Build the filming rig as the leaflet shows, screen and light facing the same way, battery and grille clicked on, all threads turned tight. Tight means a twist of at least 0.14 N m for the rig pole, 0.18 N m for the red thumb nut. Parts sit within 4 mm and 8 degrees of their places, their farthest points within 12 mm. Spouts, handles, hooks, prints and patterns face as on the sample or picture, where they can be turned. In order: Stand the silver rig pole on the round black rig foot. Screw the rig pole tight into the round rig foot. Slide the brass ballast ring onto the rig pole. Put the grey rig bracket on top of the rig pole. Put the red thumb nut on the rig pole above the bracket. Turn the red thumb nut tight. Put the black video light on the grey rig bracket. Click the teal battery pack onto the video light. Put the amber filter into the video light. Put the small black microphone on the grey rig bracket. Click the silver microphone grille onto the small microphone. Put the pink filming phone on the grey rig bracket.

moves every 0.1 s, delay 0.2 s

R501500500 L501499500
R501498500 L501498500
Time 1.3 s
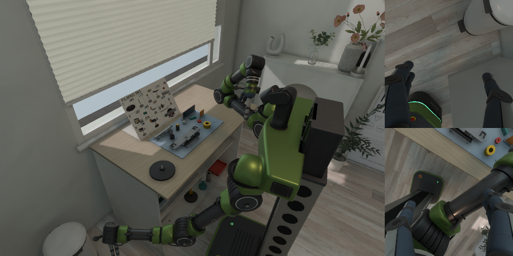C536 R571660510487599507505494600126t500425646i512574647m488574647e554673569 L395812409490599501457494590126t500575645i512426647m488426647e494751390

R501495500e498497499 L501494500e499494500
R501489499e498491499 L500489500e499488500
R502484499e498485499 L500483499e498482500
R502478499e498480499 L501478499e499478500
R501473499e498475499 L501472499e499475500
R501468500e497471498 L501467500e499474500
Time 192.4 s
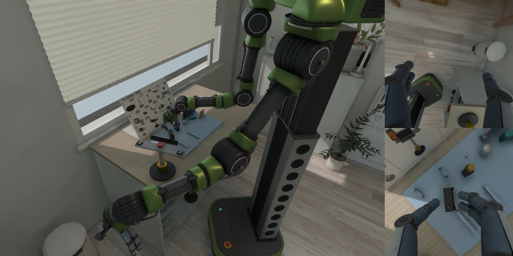C536 R468722551495594534596495527035t500474646i512525647m488525646e573651529 L439693354491599496416494555126t500575645i512426647m488426647e534632390

R501499500
R501500500
R501507500
R501515500500501500500
R500521500
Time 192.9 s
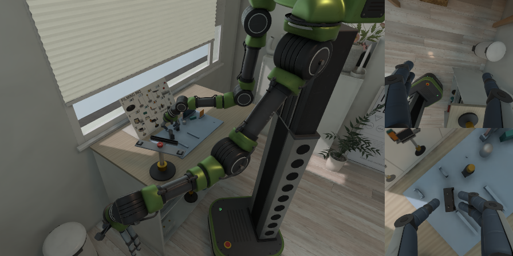C536 R468722551494594534596496527035t500474646i512525647m488525646e573651529 L439693354491599496416494555126t500575645i512426647m488426647e534632390

R500522500
R500521500
R501517500
R502511500
hold
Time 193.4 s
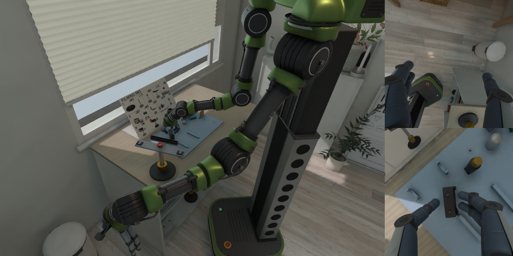C536 R468732550495594534596496526035t500474646i512525647m488525646e570651530 L439693354491599496416494555126t500575645i512426647m488426647e534632390

hold
Rt500505500i500495500m500496500
Ri500494500
Rt500506500i500494500m500495500
Rt500506500i500494500m500496500
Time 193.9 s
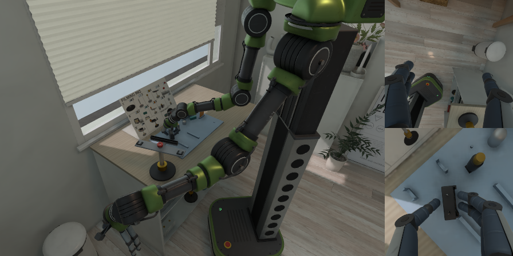C536 R468733550495594534596496526030t500476646i512523647m488524646e570651530 L439693354491599496416494555126t500575645i512426647m488426647e534632390

Rt500506500i500494500m500496500
Rt500506500i500494500m500496500
Rt500501499i500499499m500496500
R501500501t500502499i500497499m500499500
Rt500512495i500490496m500493497
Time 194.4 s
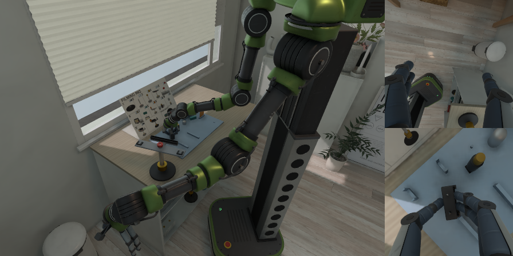C536 R468733550494594534596496526017t500483646i512517648m488518647e570651530 L439693354491599496416494555126t500575645i512426647m488426647e534632390

Rt500521491i500483494m500487495
Rt500527486i500478491m500481492
Rt500525487i500478490
Rm500481492
hold
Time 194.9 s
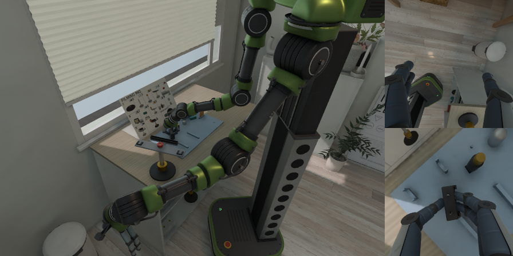C536 R468733550495594534596496526014t500486645i512516647m488517646e570651530 L439693354491599496416494555126t500575645i512426647m488426647e534632390

hold
hold
hold
R500499500
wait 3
R501491500
R501482500
R501472498500499500500
R503468496500498500500
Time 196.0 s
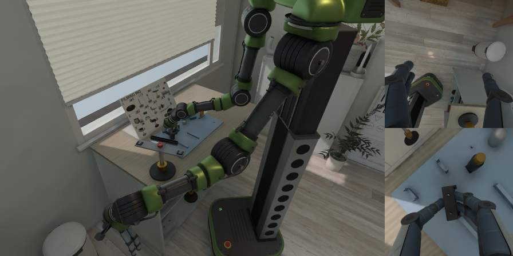C536 R468733550495594534596496526014t500486644i512516647m488517646e570651530 L439693354491599496416494555126t500575645i512426647m488426647e534632390

R505466487499494500500
R508465478499490500500
R512463467500485499500
R514460459500481500500
R516458454500479500500
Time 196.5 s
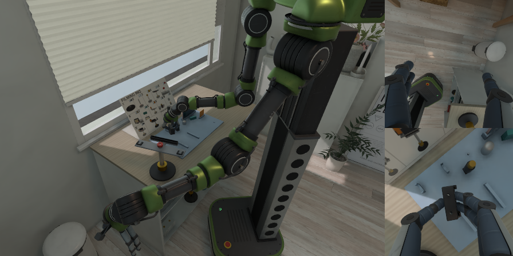C536 R469718545491594533594496534014t500486644i512516647m488517646e577651529 L439693354491600496416494555126t500575645i512426647m488426647e534632391

R517457452500477500500
R517456451500477500500
R517457451500477499500t500523489i500477490m500480492
R516458451499477499500
R516460450499477499500
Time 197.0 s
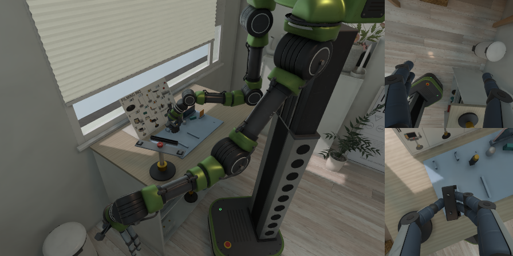C536 R475701526482594530580496560014t500486644i512516647m488517646e585650531 L439693354491600496416494555126t500575645i512426647m488426647e533632390

R517464450499477500500
R517471450500477500500
R517480450500476500500
R517488450500476500500
R517496451499477499500
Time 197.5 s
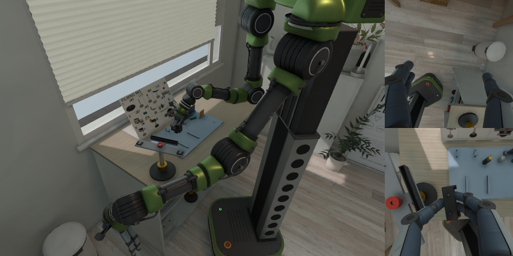C536 R482683501472594522551495586014t500486645i512516647m488517646e586650534 L439693354491599496416494555126t500575645i512426647m488426647e533632390

R516503453499478499500
R514508459499481499500
R512511466499484500500
R509509475499488500500
R507507482499491500500
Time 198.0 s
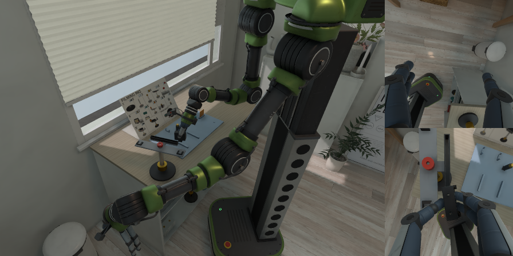C536 R488683481467594513523495597014t500486645i512516647m488517646e583650534 L439693354491599496416494555126t500575645i512426647m488426647e533632390

R504504491
hold
R501500500
R501499501
hold
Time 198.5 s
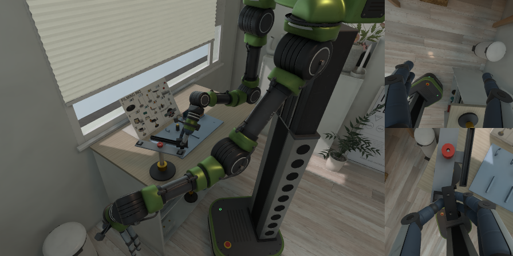C536 R490686473466594508510495599014t500486645i512516647m488517646e581650534 L439693354491599496416494555126t500575645i512426647m488426647e533632390

hold
R501501500501502500500
R501503499501504500500
R501504499502504500500
R501505499501504500500
R501504500
R501504501
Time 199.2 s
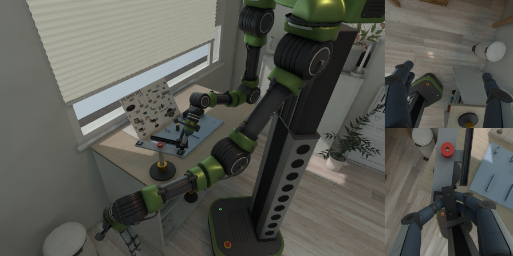C536 R490687473466594510514494599014t500486645i512516647m488517646e581650534 L439693354491599496416494555126t500575645i512426647m488426647e533632390

R501503501m500480491
R501503501
R501503501
R501504501
R501499501
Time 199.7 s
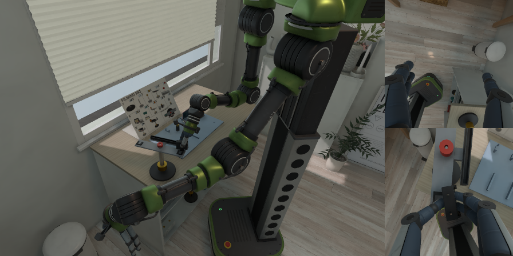C536 R490689473467594511516494599014t500486645i512516647m488517646e580650534 L439693354491599496416494555126t500575645i512426647m488426647e533632390

hold
hold
hold
hold
hold
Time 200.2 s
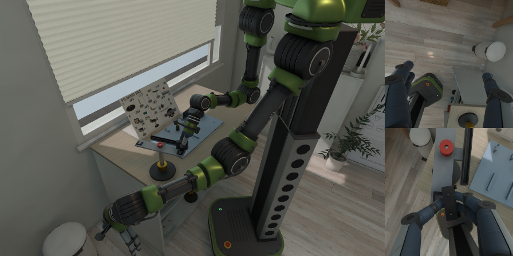C536 R490689473467594511516494599014t500485645i512516647m488517646e580650534 L439693354491600496416494555126t500575645i512426647m488426647e533632390

R501500500501500501500
R500500498
R499500497
R499500496
R498500498
R498500500
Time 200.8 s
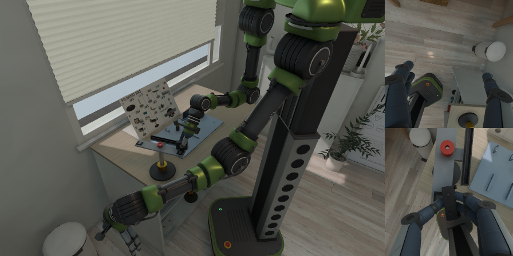C536 R489689472466593512516493599014t500485645i512516647m488517646e579650534 L439693354491599496416494555126t500575645i512426647m488426647e533632390

R498500501500501500500
R498500501499503500500t500522490m500480491
R498500500499506500500
R499500499500509500500
R500500498500512501500
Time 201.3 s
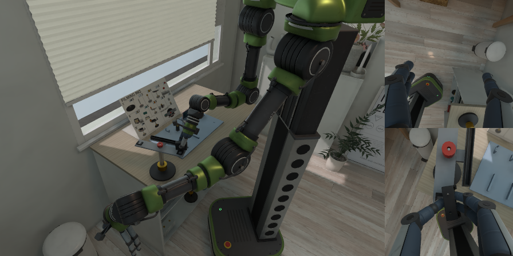C536 R489688471467593513518493598014t500485645i512516647m488517646e578651533 L439693354491599496416494555126t500575645i512426647m488426647e533632390

R500500498500514501500
R500500498500513501500
R500500499500510500500
R501500498500506500500
R501500498
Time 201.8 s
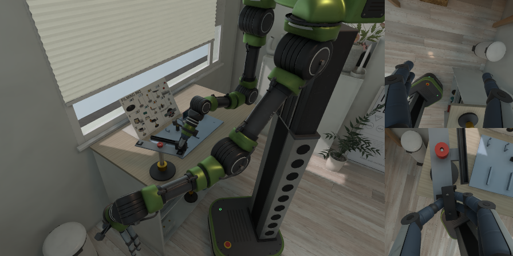C536 R488688470469593518534493594014t500485645i512515647m488516645e577651532 L439693354491599496416494555126t500575645i512426647m488426647e533632390

hold
hold
hold
R501499501
hold
hold
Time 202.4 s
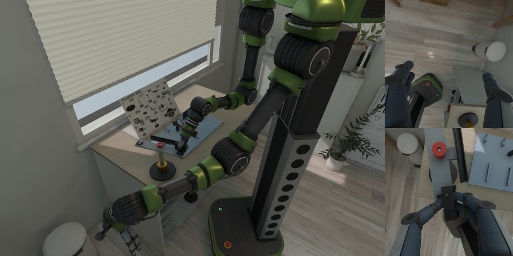C536 R488688470470593520539493592014t500485645i512515646m488516645e576651531 L439693354491599496416494555126t500575645i512426647m488426647e533632390

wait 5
R501499501500500500500t500517493i500484494m500486495
Rt500505499i500495499m500496499
Rt500499500i500501500m500501500
Rt500498500i500502500m500502500
R501500501t500497500i500503500m500503500
Rt500495500i500505500m500504500
Rt500487499i500513499m500513500
